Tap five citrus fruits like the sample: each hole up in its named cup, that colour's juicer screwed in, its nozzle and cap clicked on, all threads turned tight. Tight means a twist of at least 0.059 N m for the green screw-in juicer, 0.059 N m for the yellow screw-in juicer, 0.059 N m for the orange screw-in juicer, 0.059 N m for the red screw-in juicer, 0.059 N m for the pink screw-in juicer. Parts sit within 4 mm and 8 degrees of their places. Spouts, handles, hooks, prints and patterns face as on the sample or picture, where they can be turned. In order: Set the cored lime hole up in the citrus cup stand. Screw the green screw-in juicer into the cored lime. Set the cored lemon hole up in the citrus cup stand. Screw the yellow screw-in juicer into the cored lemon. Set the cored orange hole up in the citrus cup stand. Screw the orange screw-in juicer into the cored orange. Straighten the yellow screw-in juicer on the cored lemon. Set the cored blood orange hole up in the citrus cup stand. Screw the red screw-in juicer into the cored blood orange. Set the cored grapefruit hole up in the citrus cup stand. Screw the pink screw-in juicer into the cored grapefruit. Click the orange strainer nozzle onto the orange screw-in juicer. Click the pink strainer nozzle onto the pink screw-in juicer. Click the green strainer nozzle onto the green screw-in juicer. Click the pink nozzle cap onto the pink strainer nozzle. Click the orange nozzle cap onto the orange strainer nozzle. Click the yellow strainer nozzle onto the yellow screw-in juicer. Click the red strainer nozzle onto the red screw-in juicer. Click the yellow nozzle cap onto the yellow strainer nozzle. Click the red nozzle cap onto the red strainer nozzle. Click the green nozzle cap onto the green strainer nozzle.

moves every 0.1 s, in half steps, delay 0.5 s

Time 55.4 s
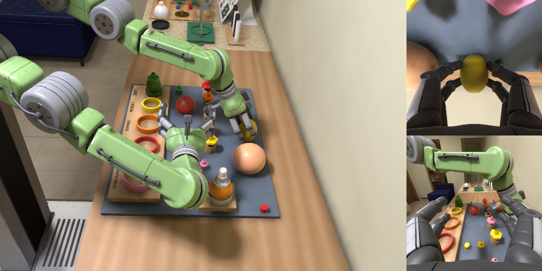C541 R496637429499500600600501501100t519442647i518558647m482558647r482442647e430606392 L543671458549587499499502600039t519527646i518472646m482473646r482527646e441600486

L445468507448502499500
L443466506446500498500
L442466508446500498500
L441468509448500499500
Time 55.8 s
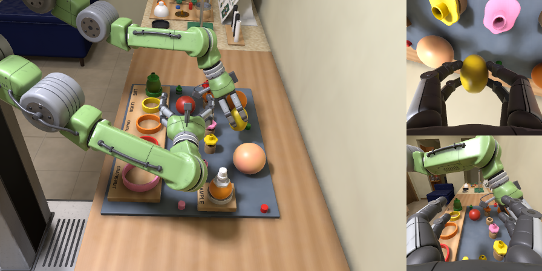C541 R496637440499500600600500501100t519442647i518558647m482558647r482442647e427610397 L533661459550583474498531595039t519527646i518472646m482473646r482527646e427609496

L442468508447502501500
L442468508445502500500
R497500501 L443468506446500498500
L443470506446500498500
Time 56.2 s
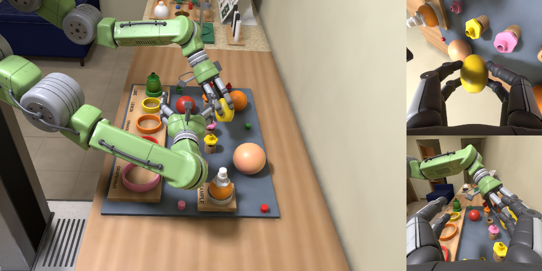C541 R496637440499500600600500501100t519442647i518558647m482558647r482442647e427610397 L522654459550567446499563577039t519528646i518472646m482473646r482527646e414615504

L443470506448500499500
L446470505451500499500
L455476504458500499500
L466482504467502500500
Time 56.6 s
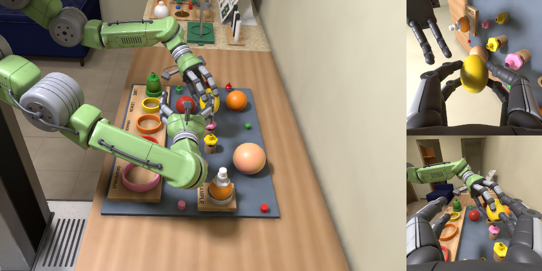C541 R496637441499500600600500501100t519442647i518558647m482558647r482442647e427610397 L510647460550543425499587549039t519528646i518472646m482473646r482527646e401619508

L482490502
L493496500494500498500
L498500499498500499500
hold
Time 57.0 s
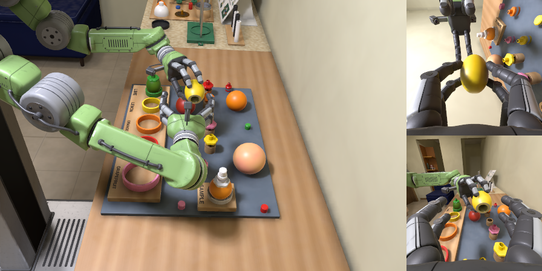C541 R496637441499500600600500501100t519442647i518558647m482558647r482442647e427610397 L499639461551513415500599515039t519528646i518472646m482473646r482527646e390623509

hold
hold
hold
L497498501
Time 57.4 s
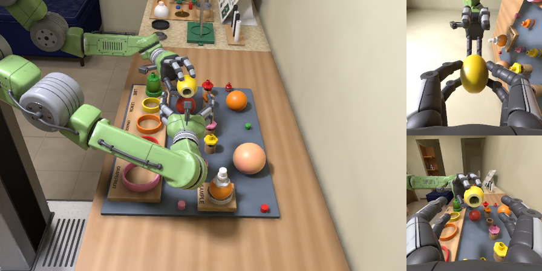C541 R496637441499500600600500501100t519442647i518558647m482558647r482442647e427610397 L495637461551500414500600501039t519528646i518472646m482473646r482527646e387624509

L497498498
hold
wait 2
R498498525498498499500t500505500i500495500m500496500r500504500
R498498547498496499500
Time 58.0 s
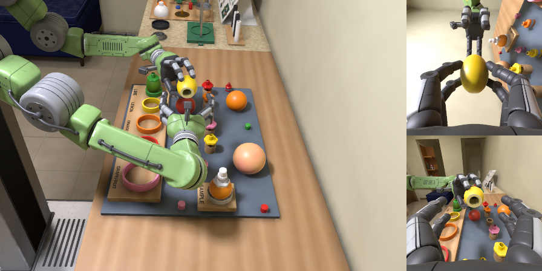C541 R496637441499500600600500501100t519442647i518558647m482558647r482442647e427610397 L495637461551500414500600500039t519528646i518473646m482473646r482527646e387624509

R498498558500496500500i500495500r500504500
R497498555t500502500i500495500m500496500r500504500
R496498550500498500500t500502500i500495500m500496500r500504500
R495498540i500495500m500496500r500504500
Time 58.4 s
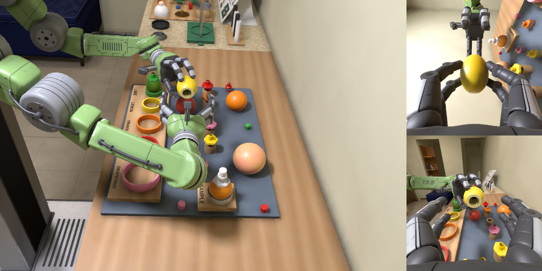C541 R496637441499500600600500501100t519442647i518558647m482558647r482442647e427610397 L495637460551500414500600500039t519528646i518473646m482473646r482527646e387624509

R496500524t500503500i500495500m500496500r500505500
Rt500503500i500495500m500496500r500505500
Rt500503500i500495500m500496500r500505500
Rt500503500i500495500m500496500r500505500
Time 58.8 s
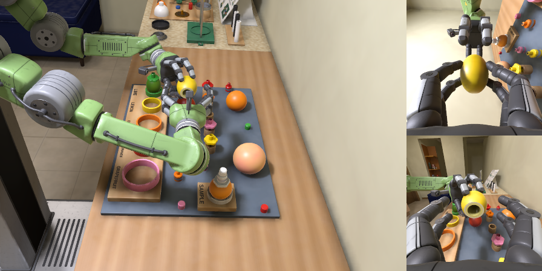C541 R496637452496500600600500504089t519447647i518551646m482553647r482447647e426611402 L495637461551500414500600500039t519528646i518473646m482473646r482527646e387624509

Rt500504500i500495500m500496500r500505500
Rt500504500i500495500m500496500r500505500
Rt500504500i500495500m500496500r500505500 Lt500487496i500517495
Rt500504500i500495500m500495500r500505500
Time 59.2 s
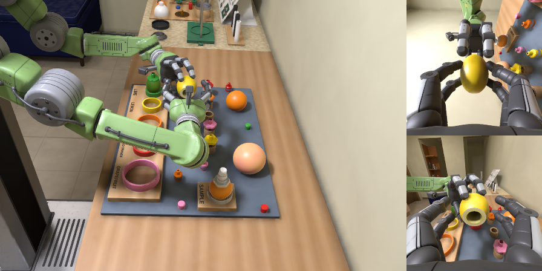C541 R496637457496500600600500504080t519450647i518546646m482548647r482453647e426611404 L495637461551500414500600500039t519528646i518473646m482473646r482527646e387624509

Rt500505500i500495500m500495500r500505500
Rt500505500i500495500m500495500r500505500
Rt500505500i500495500m500495500r500505500
Rt500505500i500495500m500495500r500505500
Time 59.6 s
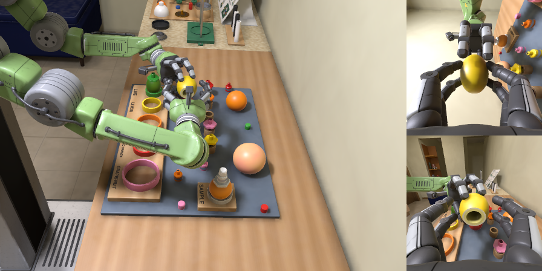C541 R496637456496500600600500504070t519454647i518540646m482544647r482458647e426611404 L495637461551500414500600500039t519528646i518472646m482473646r482527646e387624509

Rt500505500i500495500m500495500r500505500
Rt500505500i500495500m500495500r500505500
Rt500505500i500495500m500495500r500505500
Rt500505500i500499500m500494500r500505500
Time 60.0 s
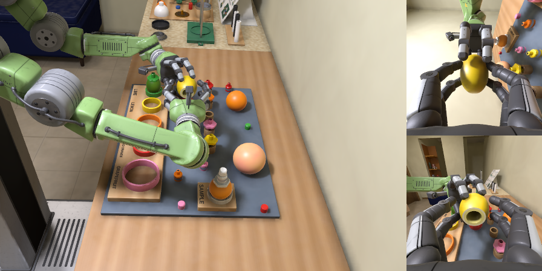C541 R496637456496500600600500504059t519460647i518535646m482539647r482464647e426611404 L495637461551500414500600500039t519527646i518472646m482473646r482527646e387624509

Rt500505500i500501500m500494500r500506500
Rt500505500m500494500
Rt500505500m500498500r500501500
Rt500503499i500494499m500494498r500506498
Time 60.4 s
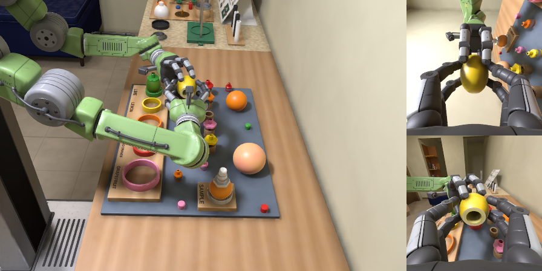C541 R496637456496500600600500504048t519466647i518530647m482533647r482469647e426611404 L495637461551500414500600500039t519527646i518472646m482473646r482527646e387624509

Rt500508498i500486497m500486496r500514496
Rt500512496i500480494m500480493r500520493
Rt500510497i500485496m500484495r500516495
Rt499511497i500484496m500483495r500518495
Rt499512496i500482495m500482494r500520494
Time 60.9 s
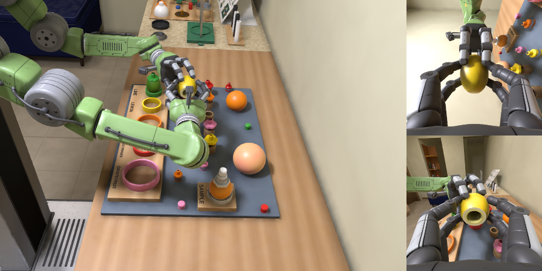C541 R496637456496500600600500504042t519472647i518530647m482528647r482472647e426611404 L495637461551500414500600500039t519527646i518472646m482473646r482527646e387624509

Rt500513496i500480494m500480494r500522493
Rt500513496
hold
R498498499t500510497i500484496m500483495r500518495
Rt500512497i500482495m500482495r500520494
Rt500513496i500481494m500481494r500521493
hold
R498498499t500510497i500484496m500484495r500518495
Rt500508498i500487497m500487497r500515496
L496498502t500494498i500509498m500508498r500491498
Lt500501500i500500501m500500501r500500501
Rt500509497i500486496m500485495r500516495 L496498502i500499500m500499500r500501500
Ri500487497m500486496r500515496 L496498502t500501500i500498500m500499500r500501500
Lt500501499i500498499m500498499r500501499
Rt499510497i500485496m500485495r500518495 Lt500502500i500498500m500498500r500502500
R496500492496500499500t499509498i500487497m500487496r500515496 L497498512500506500500t500509500i500492500m500490500r500509500
R491502477488500500500 L495498533502516501500t500511500i500491500r500510500
R483508486477500499500 L493500558509518508500t500508500r500507500
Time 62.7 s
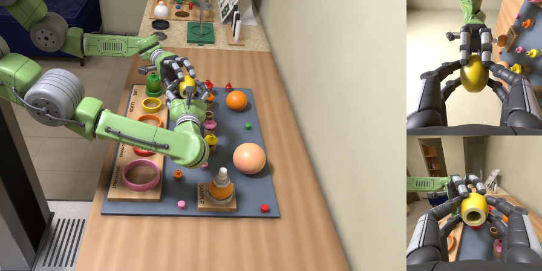C541 R496637456496500600600500504038t519473646i518527646m482526646r482473647e426611404 L495637461551500414500600500043t519530646i518470647m482471646r482530646e387624509

R472514513462500499500 L488500581517514518500t500502500
R467514536453500498500 L488500591525506528500
R463514545451500499500 L492502588531500532500
R463516545451500499500 L500502581536498536500
R464518544451502499500 L504502577537496539500
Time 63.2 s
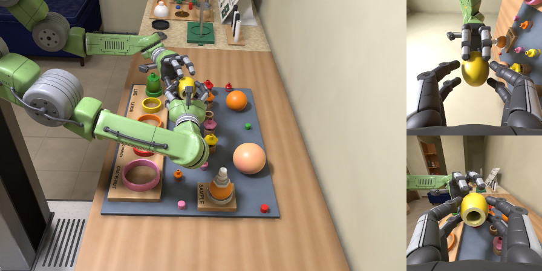C541 R495637454496504600600500504039t518473646i518528646m482526646r482473647e425611403 L494637464547500411500600500057t519538646i518464647m482464646r482536646e389624509

R467518543452502500500t500510497i500485496m500484496r500517495 L505502573537492539500
R469518544452500500500t500509498i500487497m500486497r500515496 L502502570538486537500
R467518543452500500500 L497502570540482534500
R464518544451500499500m500486496 L497502567540480531500
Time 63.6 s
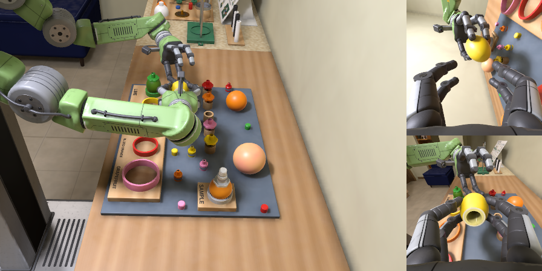C541 R489642459496534594600500504039t518473646i518528646m482526646r482473647e415611407 L492638480540522411483597516063t519540646i518461646m482461646r482539646e394621512

R464518544452500497500 L495502566539480528500
R466518545452500497500 L496502564540480526500
R468520546452500500500 L496502564540480526500
R468518546452500500500 L498502565538482525500
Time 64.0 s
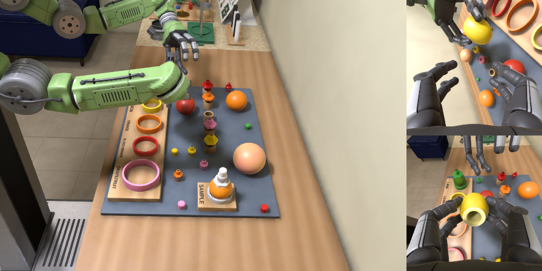C541 R483647468497564577600501503039t519473646i518528646m482526647r482473647e408610412 L493639496534553423457582538063t519540646i518461646m482461646r482539646e401615516

R468520546452502500500 L499504567538484525500
R466520545452502500500 L500504565538484525500
R469516540458500499500 L499504564538484525500
R475512531466500497500 L499504567538486525500
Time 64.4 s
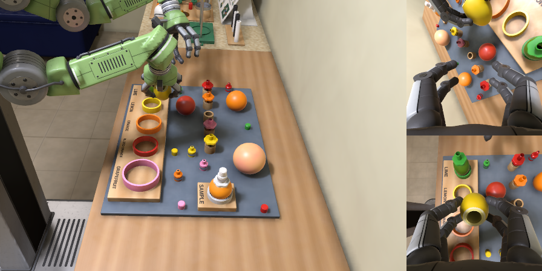C541 R477651476499585553600500502039t519473646i518528646m482526647r482473647e405608418 L492641510531576443438562548063t519540646i518461646m482461646r482539646e404610517

R482506520479500498500 L499504559532488524500
L501504546526490519500
R497500498 L500502529517494514500
R498498496500500500500 L498498511510498507500
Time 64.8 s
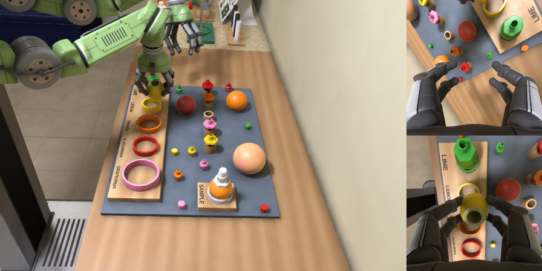C541 R470656485499598521600501501039t519473646i518528646m482526647r482473647e409604428 L492642524520593469422534553063t519540646i518461646m482461646r482539646e411605518

R498498496
hold
hold
hold
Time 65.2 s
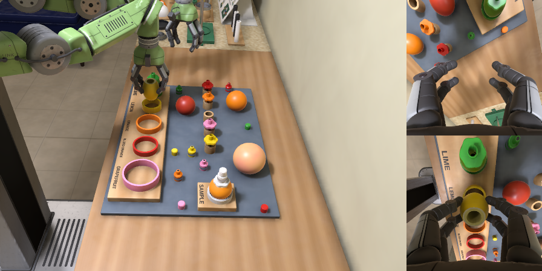C541 R466659490500600499600500501039t519473646i518528646m482526647r482473647e411601436 L492644539505600494414507550063t519540646i518461646m482461646r482539646e419601520

hold
hold
hold
L498498496
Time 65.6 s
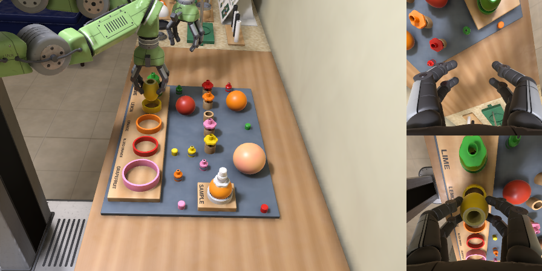C541 R466659490500600499600500501039t519473646i518528646m482526647r482473647e411601436 L492644542500600500413500549063t519540646i518461646m482461646r482539646e420600520

R498498496 L499498494
hold
hold
hold
R498512499499500502500 L497496498t500495500i500505500m500505500r500495500
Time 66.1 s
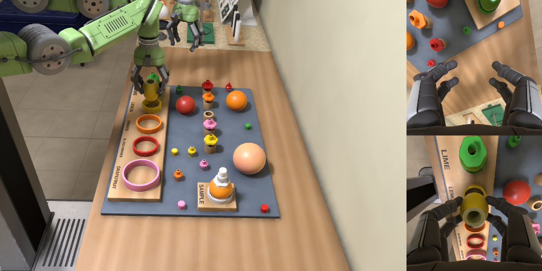C541 R466659490500600499600500501039t519473646i518528646m482526647r482473647e411601436 L492644542500600500413500549063t519540646i518461646m482461646r482539646e420601520

R498524499
R498532499499500502500 Lt500499500i500501500m500501500r500499500
R498532499 L498500499t500496500i500507499m500507499r500493499
R498526499 Lt500499500i500501500m500501500r500499500
R498518499 Lt500495499i500507499m500507499r500493499
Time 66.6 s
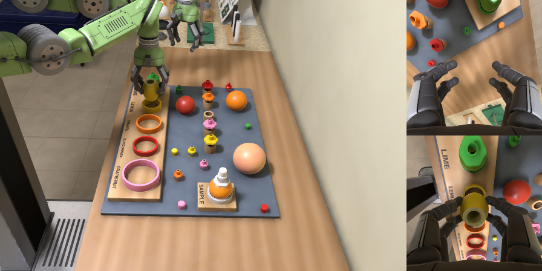C541 R466659489500600499600500501039t519473646i518528646m482526647r482473647e411601436 L492644541500600500413500549063t519540646i518461646m482461646r482539646e420600519

R497510498500500500500 Lt500500501i500498501m500498501r500502501
hold
hold
R497498498t500504498i500493498m500493498r500507498
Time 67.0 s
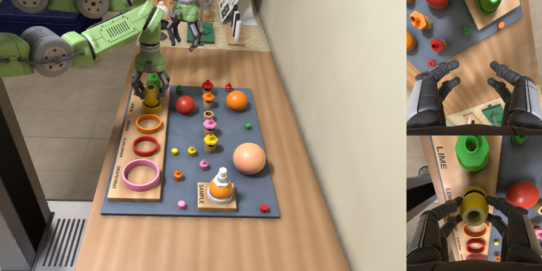C541 R466665490499600498600501501039t519473646i518528646m482526647r482473647e412603436 L492644541500600500413500549055t519536646i518465646m482465646r482535646e420600519

Rt500499500i500499500m500499500r500501500 L497496498
R498496499i500501500m500501500r500499500
Rt500499500i500502500m500502500r500499500
Rt500499500i500502500m500502500r500498500
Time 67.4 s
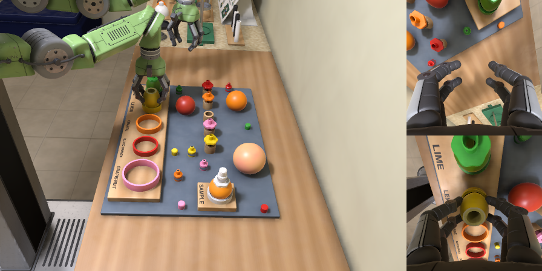C541 R466668490499600498600501501039t519473646i518528646m482526647r482473647e412604437 L492644541500600500413500549051t519534647i518467647m482467647r482533647e420600519

R498494496t500498500i500502500m500502500r500498500 L500498493
R499474494503500499500t500491500i500508500m500509500r500491500 L503504473500494500500
R497456491508500498500t500486500i500513500m500514500r500487500 L508508451500486500500
R497452479523502498500t500483500i500517500m500517500r500483500 L514514423500476500500
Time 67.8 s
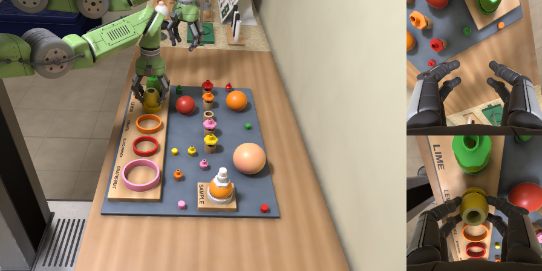C541 R466668490498600498600502501042t519471647i518529647m482528647r482471647e412604437 L492644541500600500413500549053t519534647i518465647m482466647r482534647e420600519

R494464465536502500500t500483500i500518500m500518500r500482500 L519516405500470500500
R494480455543502500500t500488500i500513500m500514500r500486500 L521518392500468500500
R494494455546502499500 L522516390500468500500
R495500456547502497500m500503499 L522518390498468499500
